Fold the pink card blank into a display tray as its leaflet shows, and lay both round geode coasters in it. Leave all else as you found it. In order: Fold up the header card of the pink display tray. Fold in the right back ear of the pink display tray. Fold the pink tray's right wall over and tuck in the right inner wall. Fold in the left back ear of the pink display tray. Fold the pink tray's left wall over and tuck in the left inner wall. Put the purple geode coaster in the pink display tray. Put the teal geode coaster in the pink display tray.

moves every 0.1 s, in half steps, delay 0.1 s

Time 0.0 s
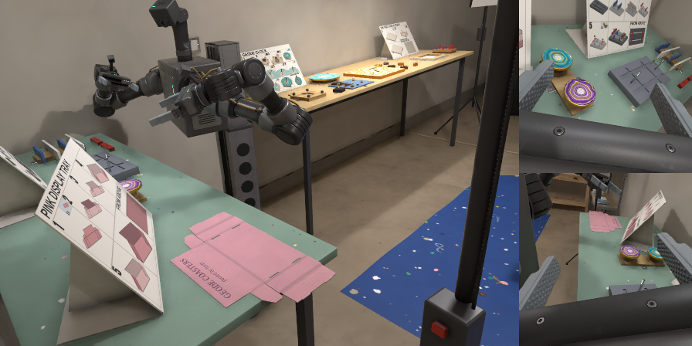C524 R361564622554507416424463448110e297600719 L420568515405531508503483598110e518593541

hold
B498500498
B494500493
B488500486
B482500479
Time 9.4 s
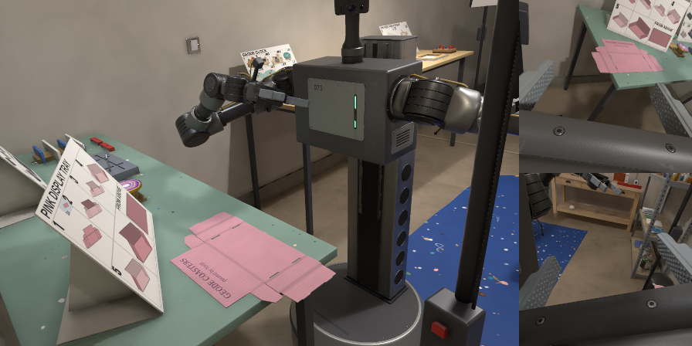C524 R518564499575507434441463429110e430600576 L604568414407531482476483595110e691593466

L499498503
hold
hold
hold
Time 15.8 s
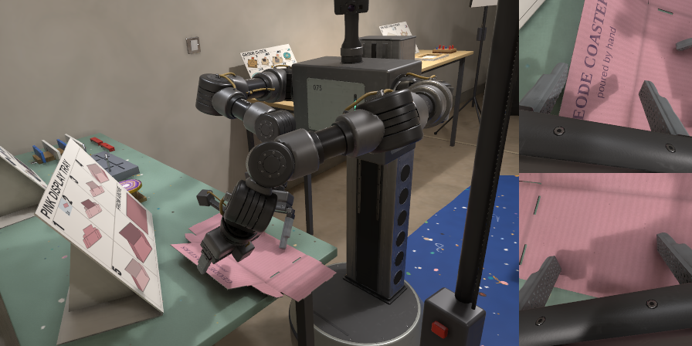C524 R487634442470575441411500545110e463559517 L467623417461580546575498567081e553557416

L478544483
L486570490
L502556499
L510518505
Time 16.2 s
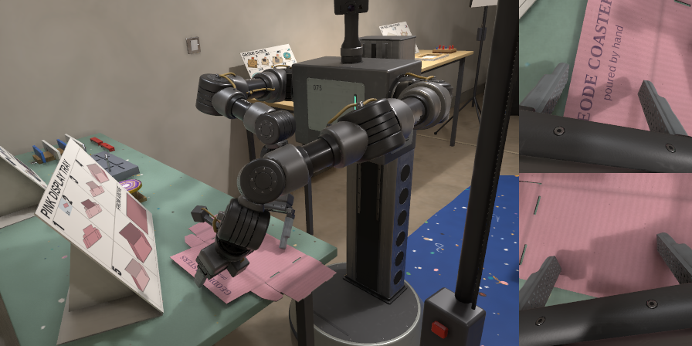C524 R487634442470575441411500545110e463559517 L465633415463580548575496566080e546562420

L513476509
L516452514
L525438522
L536436531501502497460
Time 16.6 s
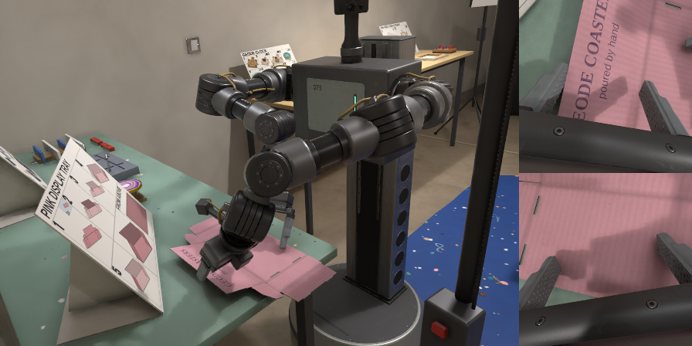C524 R487634442470575441411500545110e463559517 L467627417461580547575497566082e551560417

L547450541500502500460e569476466
L551468544498502501460e576488464
L535488530500502500460e552494477
L515502512502502499460e521498492
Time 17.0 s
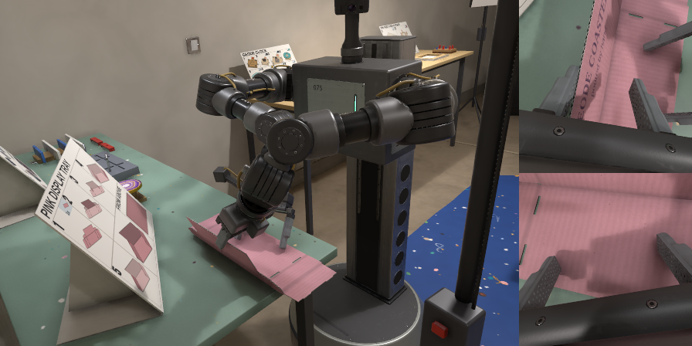C524 R487634442470575441411500545110e463559517 L475616424459580545575501566050e564553410

L501508502502500499460e502504499
L499504498502500499472e500500500
Le500498500
hold
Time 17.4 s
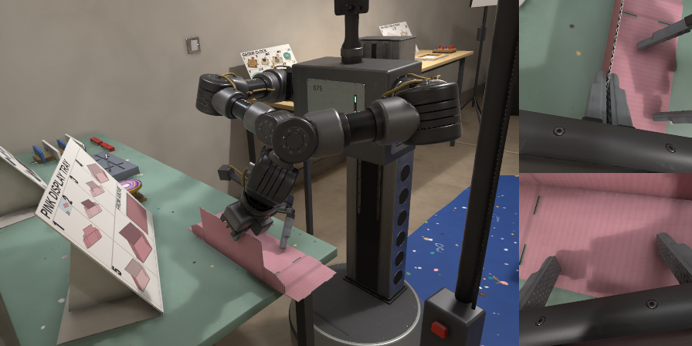C524 R487634442470575441411500545110e463559517 L476616425460580545575501566002e567553409

hold
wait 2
R479492520505490497463
R457466537507478496460
R433450544505472497460
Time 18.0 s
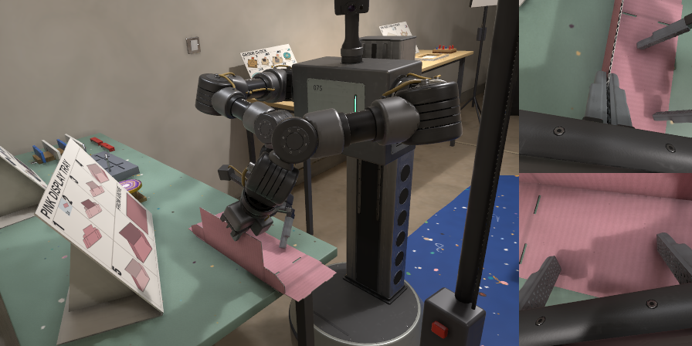C524 R486634443472576441409499542110e460558519 L476616425460580545575500566001e567553410

R423456546503470498460
R415468542503470498460
R411474539504468500460e426494608 L500502500
R410478538504468500460e439496602
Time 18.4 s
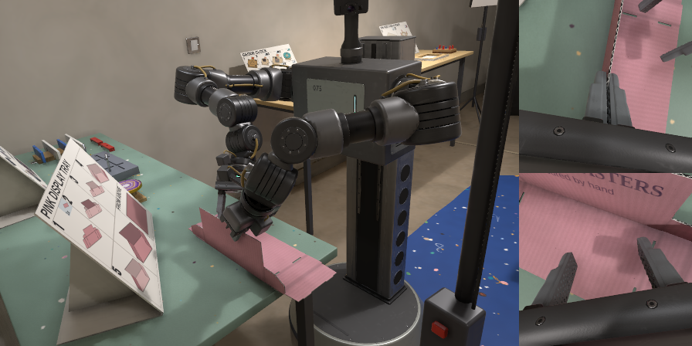C524 R471625452486578439403500523063e442554539 L476616425460580545575500566001e567553409

R409480536502470499460e451500592
R414486514502476499466
R423494487502482499500
R442508463500490500500
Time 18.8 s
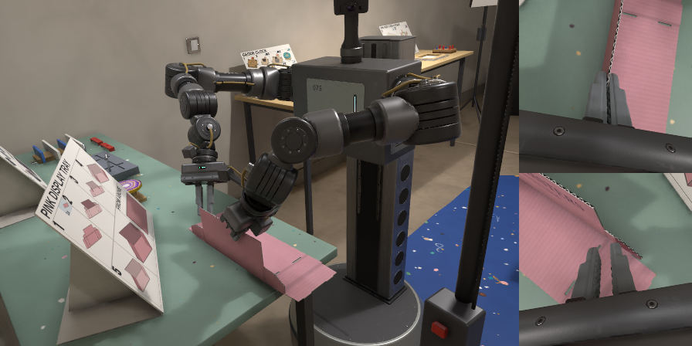C524 R452621459499580439400500502005e432554557 L476616425460580545575500566001e567553409

R458526456500496500500
R479546471
R499556494500502500500
R516542518500512500500
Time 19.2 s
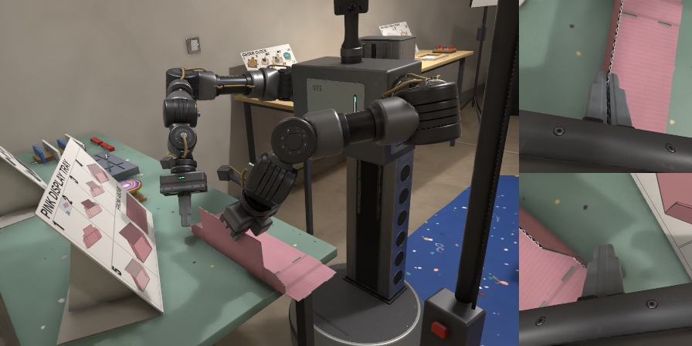C524 R443626451502580440400500497000e433558554 L476616425460580545575500566001e567553409

R530516533500522500500
R535500530498526501500
R535500518498524501500
R534500509500524500500
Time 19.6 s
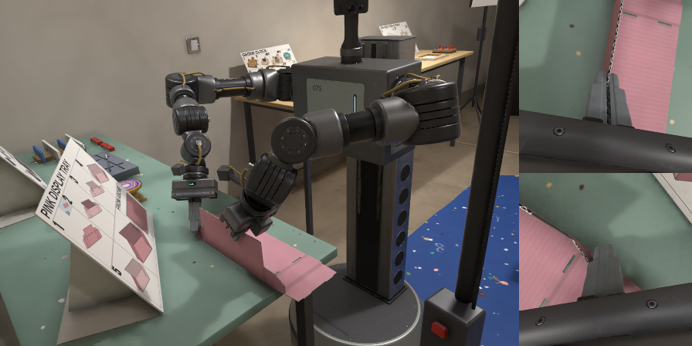C524 R448631456494580440400500510000e432561555 L476616425460580546575500566001e567553409

R535502506502524499500
R543500497503530501500
R549500481501536502500e548480422
R545500460500534500500e559482413
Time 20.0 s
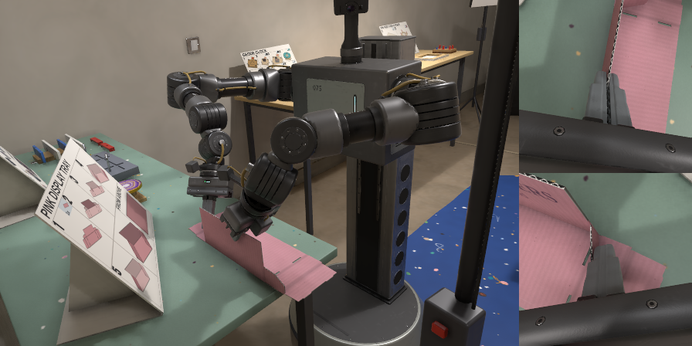C524 R455631458483580442404500528000e435559548 L476616425460580546575500566001e567553409

R531500445500530500500
R514500451500522500500
R503500467500514500500
R499500487500508500500
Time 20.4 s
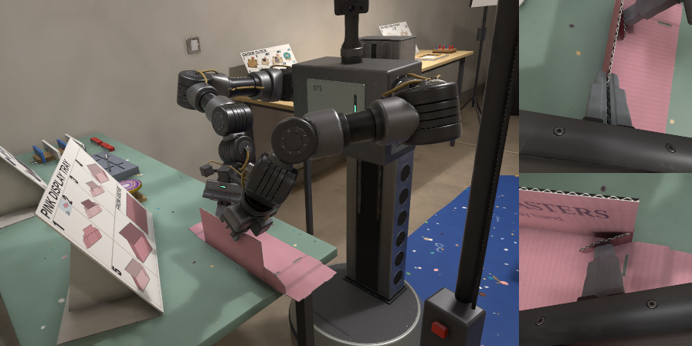C524 R462631448471580447412500548000e447557532 L476616425460580546575500566001e567553410

R500496500
R506476517500496500500
R506456539500494500514
R487454558498502497509
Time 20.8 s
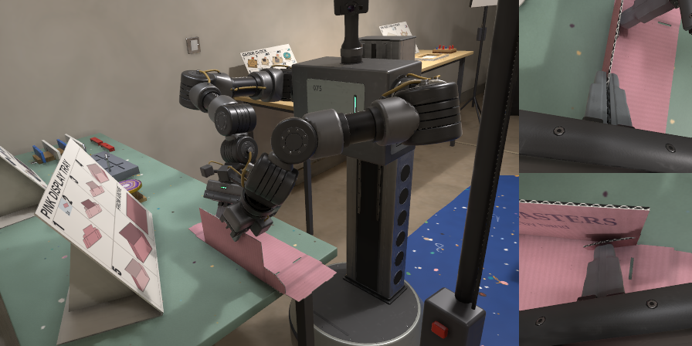C524 R463629448470580448414500550000e448556531 L476616425460580545575500566001e567553409

R459470570495514492517 L499500503
R435484576493524488500 L498492501
R423494581491530489512e451496580 L498480501
R421498581491530489500e455498583 L501468502
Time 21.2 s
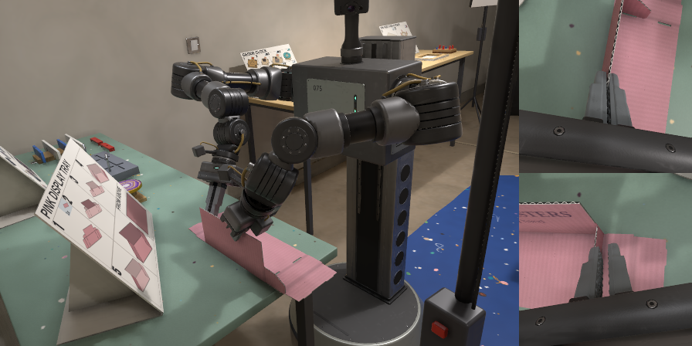C524 R456622461470579447418506557011e440552544 L476616425460580546575500566001e567552410

R426502575493530488504 L505464504
R445516558495524492500 L506464506
R462534538497516495500 L506470506
R484552515498508497500 L504482502
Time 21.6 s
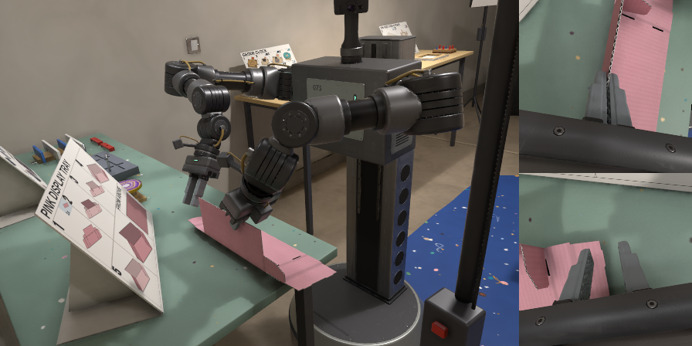C524 R441623476465579449432516572030e431553560 L477609426460580545575500566001e568548410

R497558502 L502494499
R503540498
R502516499
hold
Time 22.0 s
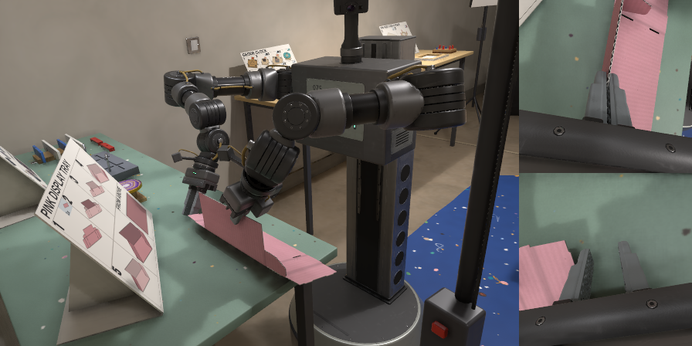C524 R439633478464579450435518574030e430561561 L477607426460580545575500566001e569547410

hold
hold
R508498490498500497500
R514496484494500494500
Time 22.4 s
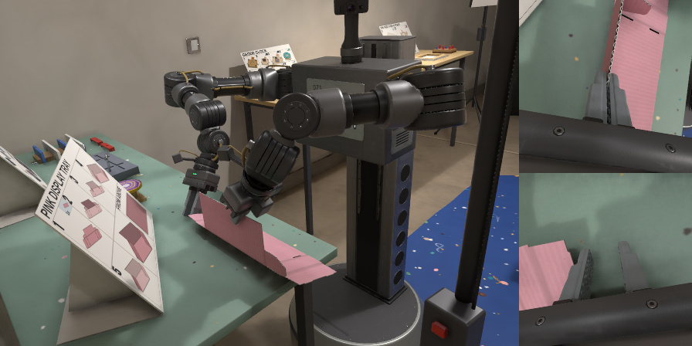C524 R439633478464579450435518574030e430561561 L477607426460580545575500566001e569547410

R515492486486500490500 L499506498
R511484491480500484500 L497512499500500500500
R510476489477500479500 L493518500502500499500
R515470483475500478500 L490524499503500498500
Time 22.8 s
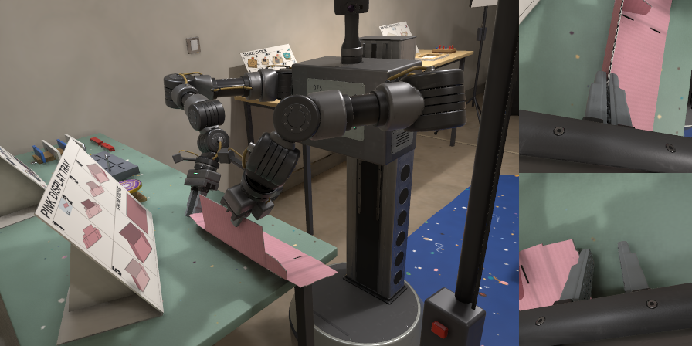C524 R441631476470577443437528572029e428563565 L478608425460580545575500566001e568547410

R533468465473500477500 L491526496507500493500
R554470450475498478500e499516494 L490526495511500491500
R568476443482498486500 L489526493512500490500
R573482443490500492500 L489524493511500491500
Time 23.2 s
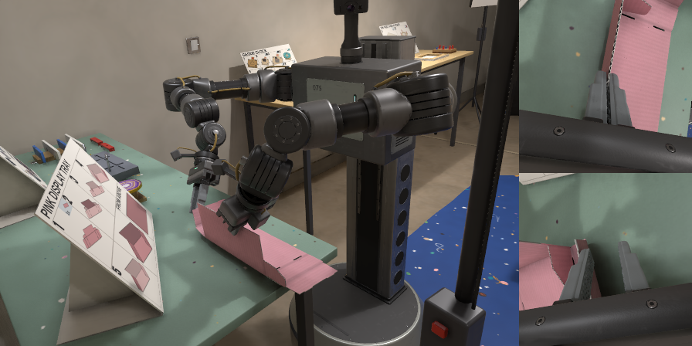C524 R448625469481569430443550565029e426567569 L476613424464580548575493566001e563550412

R567492453504500502500 L495516496502500496500
R556504465516500514500 L501508502495498503500
R546510478525498522500 L505502504492498510500
R536516489529498524500 L505502504490498511500
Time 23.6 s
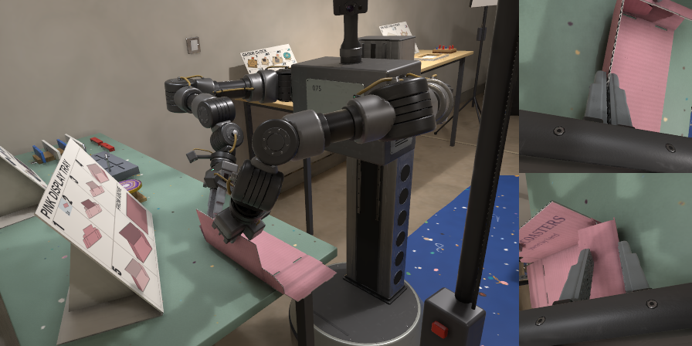C524 R460623459480569431443549565030e433563553 L475616424468579551575488565001e559551414

R521528496532500525500e566450414 L501502502
R509534499535500525500e575442417
R499526498533500526500e582436425
R498520501530500526497e583442433
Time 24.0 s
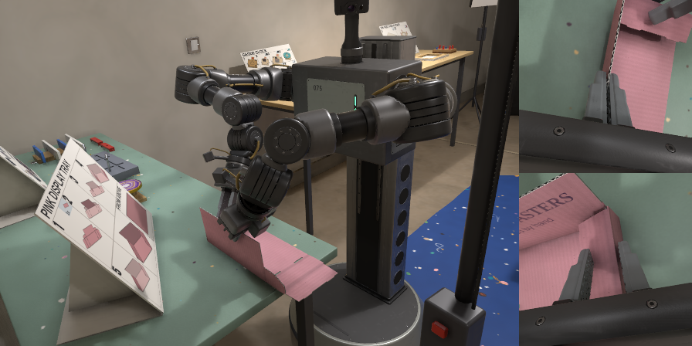C524 R466627458467578446435523573030e447552534 L476616424464580549575494565001e563552411

R498520504522500519500e568462450 L499500498497498502500
R494520506516502514500e544484468
R491514508e522490486
R493506507504500502493e511488495
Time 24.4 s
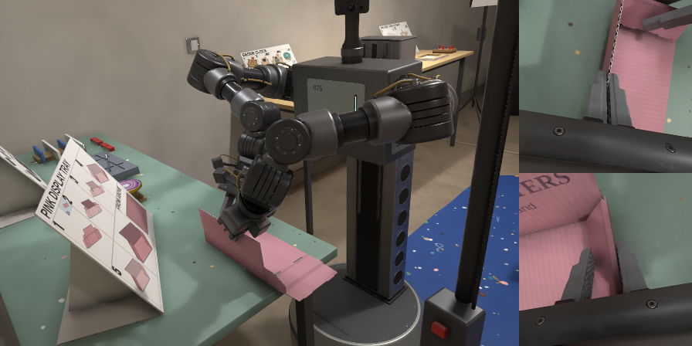C524 R465631458456580459434501575027e460544524 L476616424463580548575495566001e564552411

R493500507e500488504
R494496509500500500493
hold
R496500505500500500493 L501502497
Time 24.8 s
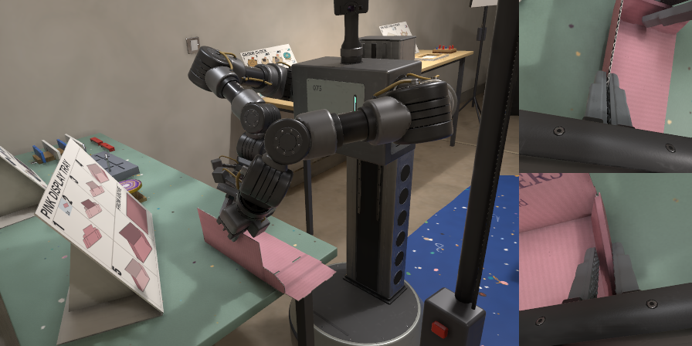C524 R464631459455580460434500575016e461542524 L475616425463579548575495566001e564552411

hold
R499500503501500502495
hold
R500500500500500500497
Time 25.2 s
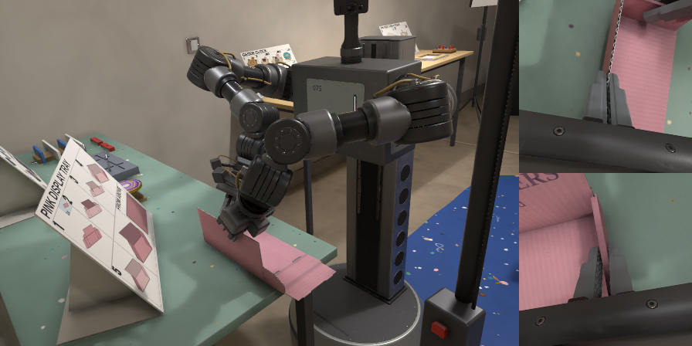C524 R464631460455580460434500575008e460542524 L475616425463580548575495566001e564552411

hold
hold
R500506500 L501500497500500500532
R500512500 L501500494
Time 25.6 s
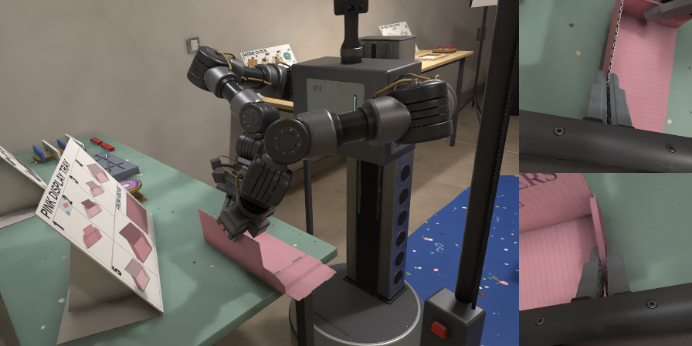C524 R464631460455580460434500575006e460542524 L476616424463580548575495566001e564552411

R501516502 L503498489498498501500
R501520502 L507492484498494501500
R501520502502500499500 L519476469497486502500
L532462454496476505497
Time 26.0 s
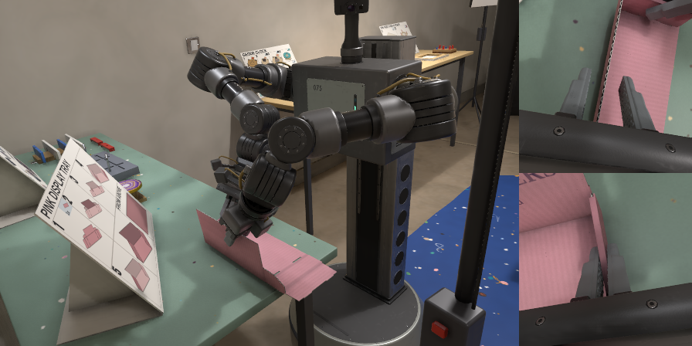C524 R464632460455579459434501575006e460543524 L477615422461580546573496568033e565552410

R500510500 L537464446496466505500
R500506500 L534478445497462502500
L523496450498462501497
L517510456500462500500
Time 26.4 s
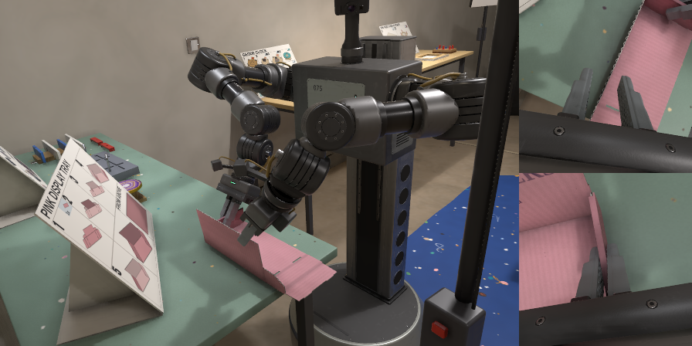C524 R464632460455579459434500575006e460543524 L484609411450580533554500584027e579551406

L517516456500460500497
L519518455500460500500
L518524458500464500497
L515532467500468500500
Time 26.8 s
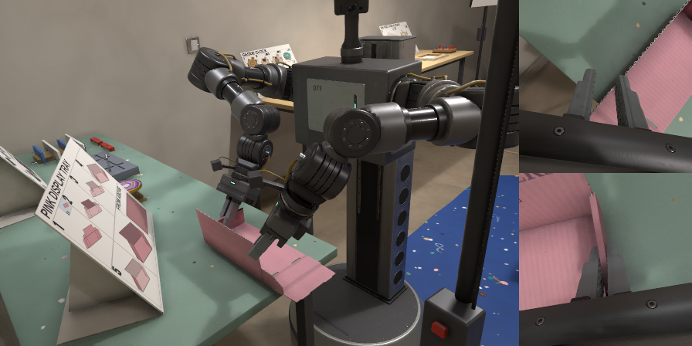C524 R464632460454579460434500575006e460543524 L488612402442580518529500596021e589554403

L509544480500478500497
L505560492500488500500
L503574501500494500497
L504574507
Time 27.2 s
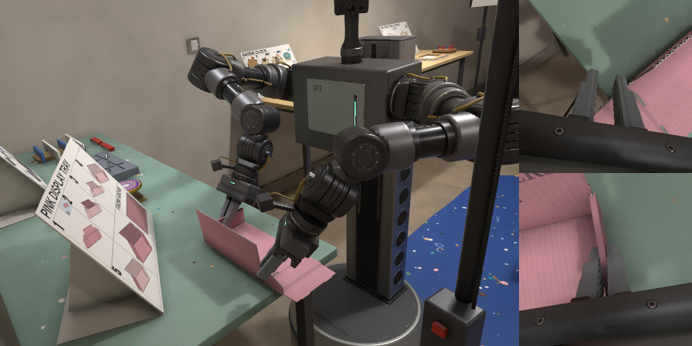C524 R464632460454579460434500575006e461543524 L490623398441580510515499599015e592560401

L520546516500490500497
L535518525500480500500
L533502529498474501497
L520500532500476500500
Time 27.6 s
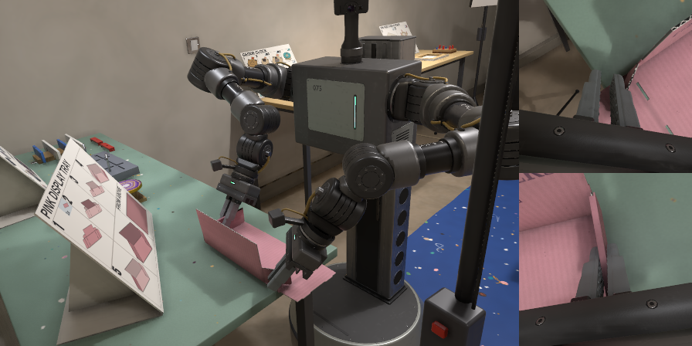C524 R464632460454579460434500575006e461543524 L495631402440580503505500600008e597566401

L512500530500476500497
L509502532499476498500
L501502542501470497500
L486500549502466499500
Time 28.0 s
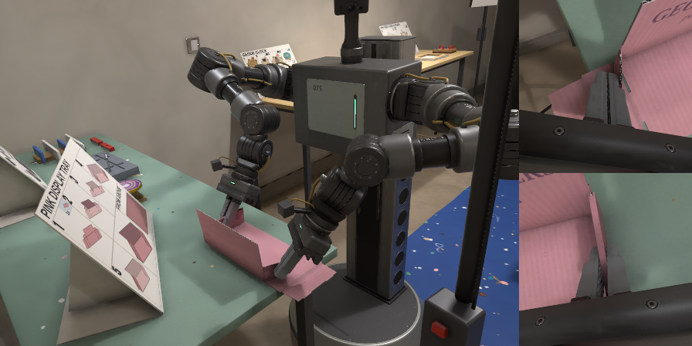C524 R464632460455579460434500575006e460543524 L498631409440580492487500599001e599566400

L463500547500466500500
L447500536500470500500
L452500521500478500500
L467500507500486500500
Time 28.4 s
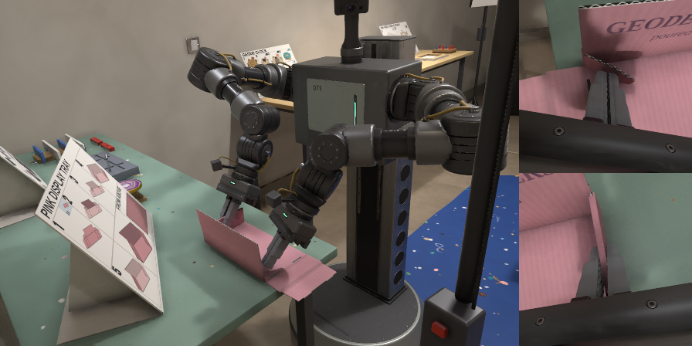C524 R464632460455579460434500575006e460543524 L490631417444580479464500593001e584564402

L484500501
L497496499
L519476504500504500500
L542456507500504500508
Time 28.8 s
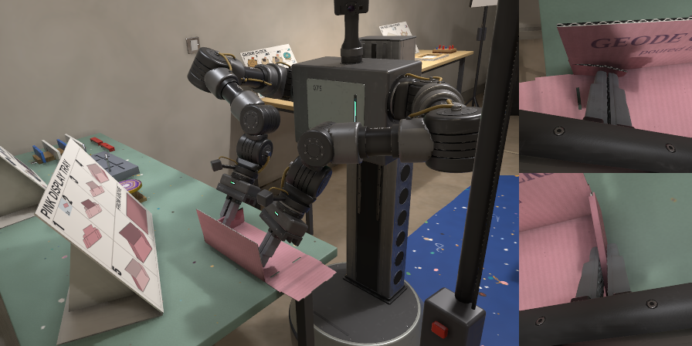C524 R464632460455579460434500575006e460543524 L488630418445580477460500592001e578563404

L563456487504496502500e565470490
L572470464508486505516e584484487
R501504502499500498500 L580484440510478505500e603500487
R501504502498500497500 L585492428513472506509e608512491
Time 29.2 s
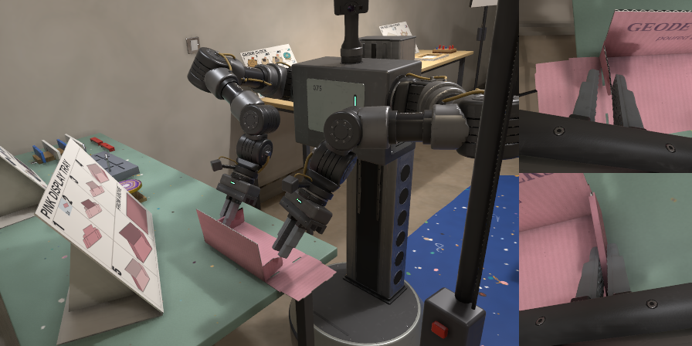C524 R464632460455579459434500575006e460543524 L501622414444579476456496590017e590558402

R501502502496500493500 L582496425514470508500e605514498
R501502502493500493500 L578502429513470506504
R499502503493500493500 L560516446510476505500
R498500501496500493500 L540532466507484503500
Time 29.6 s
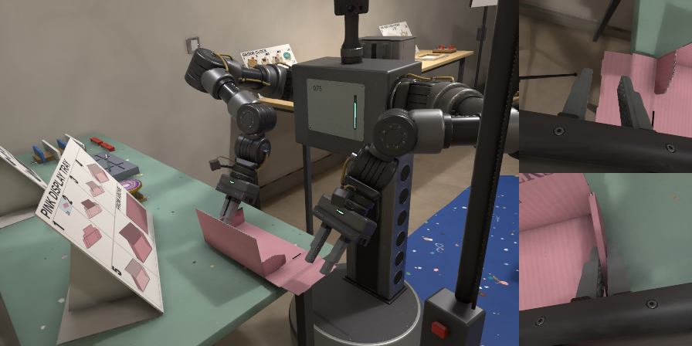C524 R464632460458579456434506575006e458543526 L518622399445579472439485578030e612561401

R498500501498500497500 L518552484503492501500
L503560498
L499542503500498500500
L499514503
